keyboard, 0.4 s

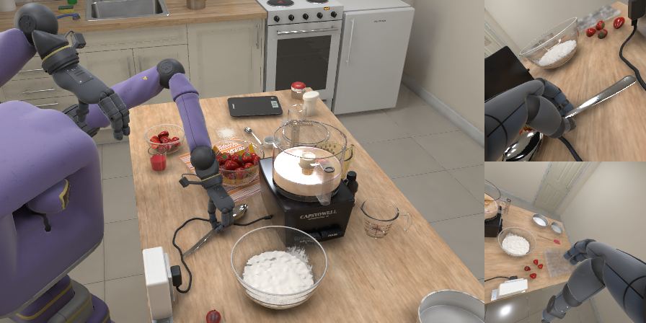R -264 442 792, 0 100 0, 86 0 -51, 83, tips 17 -11 104, 26 92 107, 7 92 107. L -68 931 1060, -12 98 -15, -77 0 64, 7, tips 17 -28 106, 26 -51 107, 7 -51 107. Camera 948, 0 55 83, 100 0 0

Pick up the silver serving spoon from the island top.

L> a5 r10 w1 e1 x7 thumb 1 -10 -4 index 0 9 -4 middle 0 5 -2
